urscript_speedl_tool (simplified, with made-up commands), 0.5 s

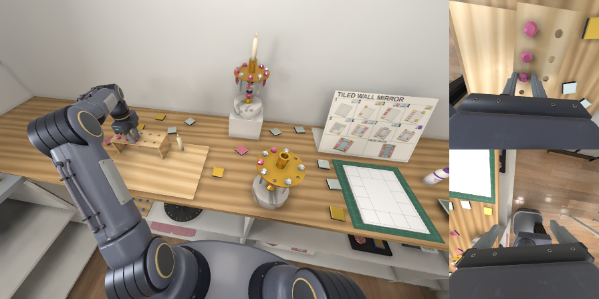R 499 311 -1, 0 100 0, 7 0 -100, 110. L -417 540 538, 0 100 0, 14 0 99, 29. Base. Head 8 49. Camera 1504, 0 75 66, 100 0 0

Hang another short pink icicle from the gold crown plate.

right: speedl(in_tool([0.000, 0.000, 0.000, 0.00, 0.00, 0.00]), a=5)
right: rq_move(0)
left: speedl(in_tool([0.000, 0.000, 0.002, 0.00, 0.00, 0.00]), a=5)
left: rq_move(219)
set_base([0.000, 0.000, 0.000])
set_head([0.00, 0.00])
